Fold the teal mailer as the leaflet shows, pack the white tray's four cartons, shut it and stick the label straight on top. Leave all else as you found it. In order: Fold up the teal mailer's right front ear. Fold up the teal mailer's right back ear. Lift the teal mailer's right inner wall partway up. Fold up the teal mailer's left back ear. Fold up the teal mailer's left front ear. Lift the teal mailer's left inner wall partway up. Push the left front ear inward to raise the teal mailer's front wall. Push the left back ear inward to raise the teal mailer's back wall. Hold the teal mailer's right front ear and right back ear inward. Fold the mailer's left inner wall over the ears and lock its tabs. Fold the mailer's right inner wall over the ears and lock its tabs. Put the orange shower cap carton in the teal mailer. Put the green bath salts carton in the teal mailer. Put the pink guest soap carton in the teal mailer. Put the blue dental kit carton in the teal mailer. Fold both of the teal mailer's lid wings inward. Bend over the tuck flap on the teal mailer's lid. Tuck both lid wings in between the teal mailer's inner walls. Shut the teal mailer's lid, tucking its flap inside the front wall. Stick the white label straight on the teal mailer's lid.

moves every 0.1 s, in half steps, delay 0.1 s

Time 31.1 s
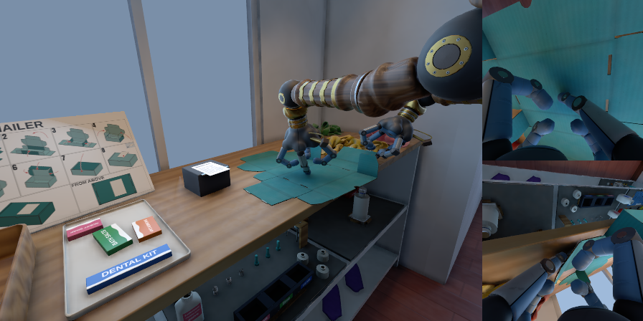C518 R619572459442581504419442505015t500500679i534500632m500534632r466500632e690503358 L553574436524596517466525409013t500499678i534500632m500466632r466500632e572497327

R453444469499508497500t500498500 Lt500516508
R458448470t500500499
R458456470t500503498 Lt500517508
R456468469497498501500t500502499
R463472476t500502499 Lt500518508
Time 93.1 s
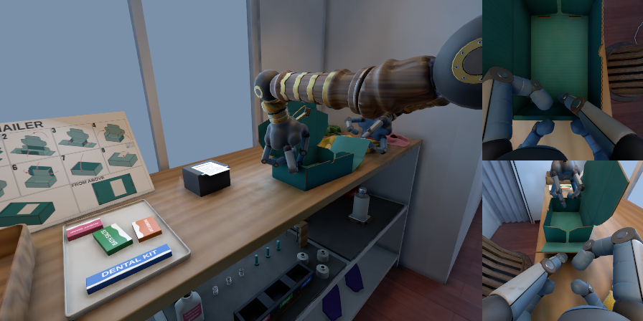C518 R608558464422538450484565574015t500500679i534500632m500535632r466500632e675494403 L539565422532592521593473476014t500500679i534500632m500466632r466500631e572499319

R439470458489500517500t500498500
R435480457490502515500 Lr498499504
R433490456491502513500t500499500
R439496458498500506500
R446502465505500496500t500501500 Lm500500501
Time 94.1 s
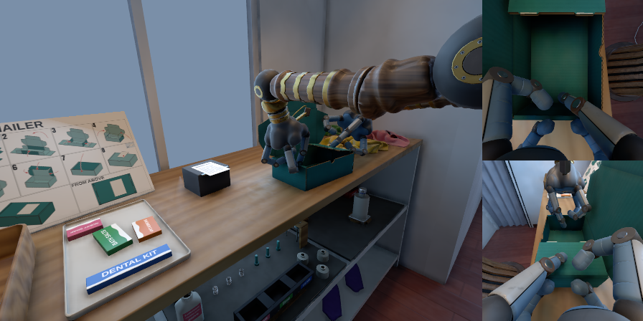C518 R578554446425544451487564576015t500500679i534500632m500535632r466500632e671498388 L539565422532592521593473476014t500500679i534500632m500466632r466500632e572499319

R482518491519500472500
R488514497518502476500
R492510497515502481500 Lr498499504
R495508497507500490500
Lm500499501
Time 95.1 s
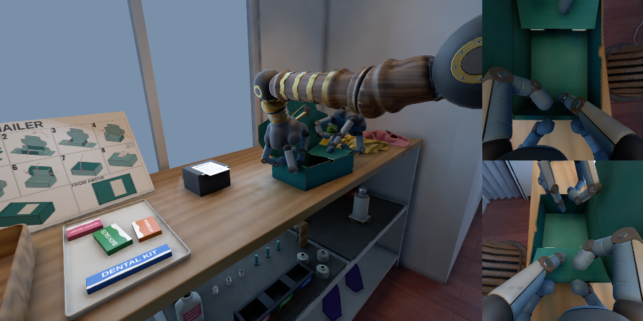C518 R575559445439569461503551586016t500499679i534500632m500534632r466500632e671499383 L539564422533592521593472476015t500500679i534500632m500465633r465499634e571499319

R501516498517498473500t500502499 L459436464496498507500m500500499r500500499
R501516498520500470500 L443442448491500513500r501501497
R501516498520500470500 L434454440491504518500
R503516499520500470500r500499501 L430464440489508521500
R504516501520500470500 L424474441487510523500r501500499
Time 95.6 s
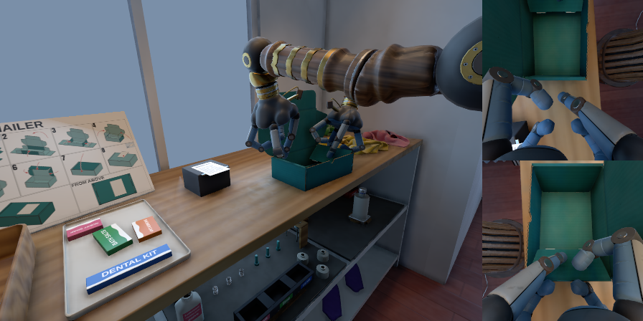C518 R576563446460588474514534593015t500500679i534500632m500534631r466500632e669499382 L524549409522596516595482476015t500500679i534500632m500465632r465500633e571500317

R503516499520500470500m500500501 L422478444489514524500
R504516501521500468500 L420480443488514526500
R504516501521498468500r499500502 L420482443488514526500
R504518501520500470500 L415486447490514520500
R503518499520500470500m500501502 L413490450492510512500
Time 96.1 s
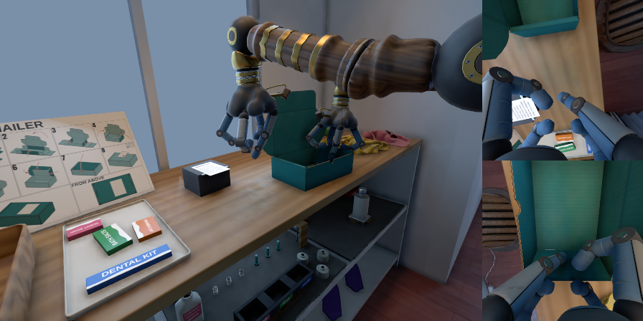C518 R578566447488599493520510598015t500500679i534500632m500534631r466499631e664498383 L502543393502600505594500465015t500500679i534500632m500465632r466500632e569500315

R503520499520500470500t500502499r499501503 L410492455496508507500
R504520501520500470500 L406494458498506503500
R506522499516500472500m500501503 L405494459499506502500
R506520499513500477500t500503499r499500504 L415494461497506501500
R506518499508500488500m501500503 L450496477
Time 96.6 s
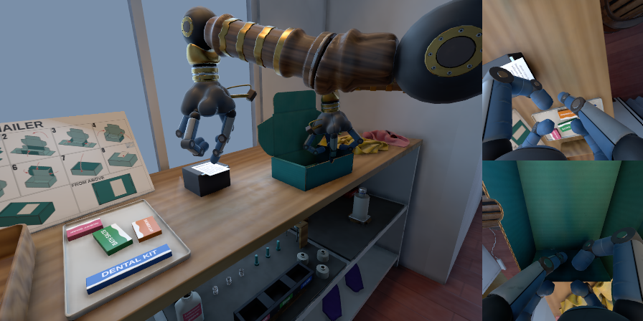C518 R579568448515598511520487597015t500500679i534500632m499534631r465501631e656496385 L475541381499600503591502458015t500500679i534500632m500465632r466500632e559497320

Rr500499504 L486498493
Rt500501499 L503498499501500503500
Rt500501500
Rm501501503r500499505
Rm501501504
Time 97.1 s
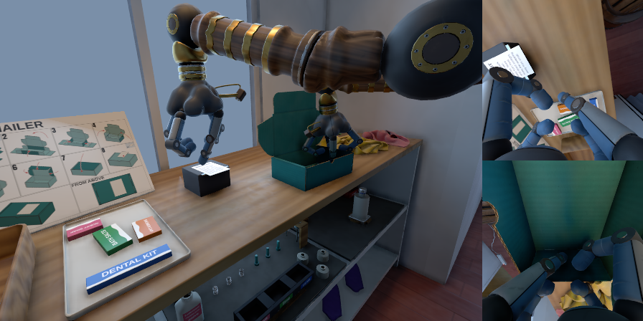C518 R579568448519597513519483597014t500500679i534500632m500534631r466500631e655496385 L471540379499600502590502457015t500500679i534500632m500465632r466500632e556496321

hold
Rt500499500
L498500499
R507514500501500496500t500498500 L482492488501504503500
R507516500503500492500t500501499m501501503r499498505 L461484475501508503500
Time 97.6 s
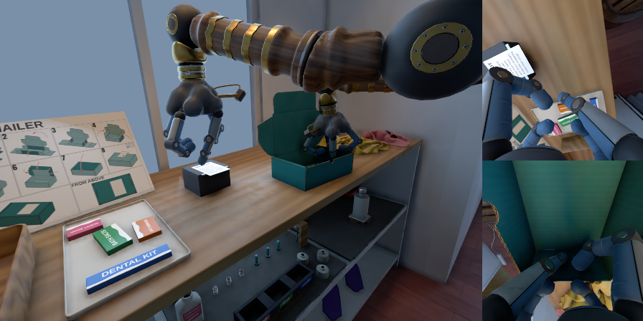C518 R579568448519597514519483597015t500500679i534500632m500534632r466500632e655496385 L470540379498600502590502456015t500500679i534500632m500465632r466500632e555496321

R507518500505500489500t500501499 L449478469502510504500
R507518500506500487500 L445476467501510506500
R509520501508500488500t500502499m502501503 L453480469501510506500
R511520502507500490500 L467484478499508504500
R512522503504500491500t500504498 L483492489
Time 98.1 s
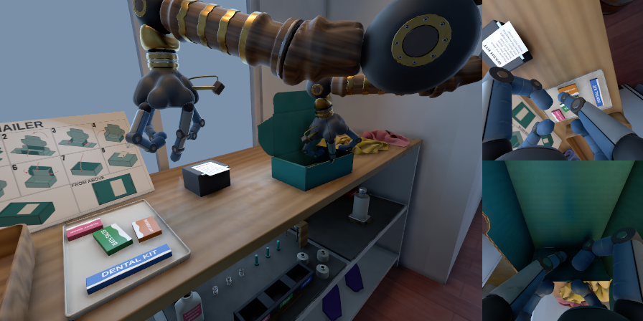C518 R579568449529593520517474595017t500498680i534500632m499535633r464501633e651494386 L456535370495600504585506448015t500500679i534500632m500465632r466500632e549493321

R515522503504500491500
R515522503r502497503
Rt500505497m502500501
Rt500506497r503497502
Rm502499500r503496502
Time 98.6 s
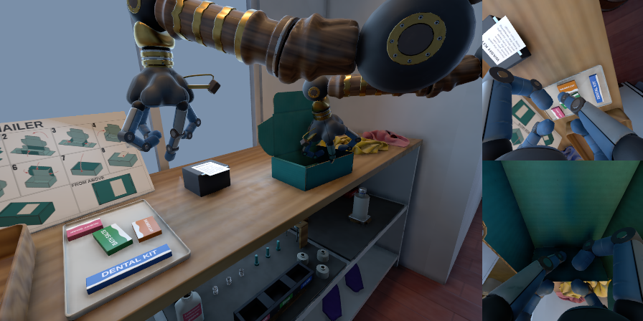C518 R579568449533592523515471595018t500498680i534500632m500535633r464501634e649493387 L455534370494600503585507448015t500500679i534500632m500465632r466500632e548493321

Rt500507497
Rr503496502
Rt500506496 L504498501
Rt500504498r503496501
Rt500505497m502499500r504496501
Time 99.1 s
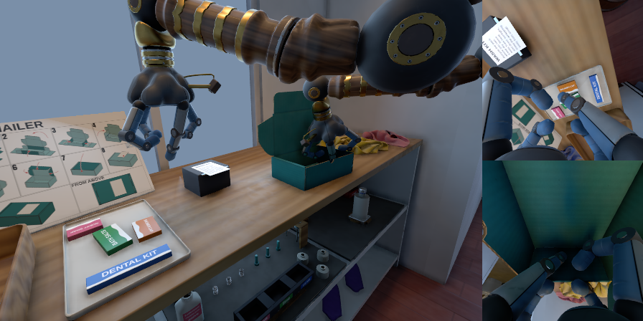C518 R580569449533592523515471595017t500498680i534500632m500535633r464501633e649493387 L455534370494600503585507448015t500500679i534500632m500465632r466500632e548493322

Rt500507496
Rt500506496m502499500
Rt500507496
R510516499497502505500t500508495m501498500r504496501
R505508496488502514500
R500490493483500522500
R497464491483500527500
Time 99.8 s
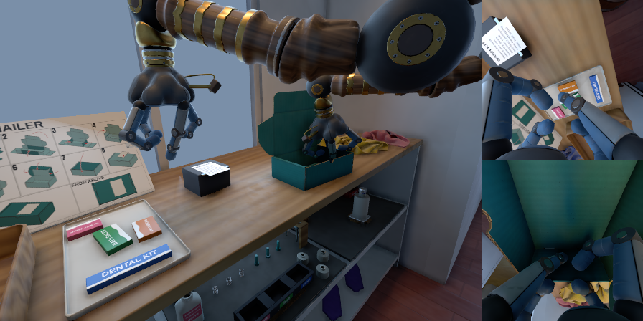C518 R579568448526595517517478596012t500502677i534500632m502534632r467499633e651494386 L455534370494600503585507447015t500500679i534500632m500465632r466500632e548493322

R502438494481502528500t500502499m499500500r501500500
R516420498480502530500t500496503m499501500r498503499
R538426508479500532500t500494504m499501500
R563446524479500529500m499501500
R584466536480500527500
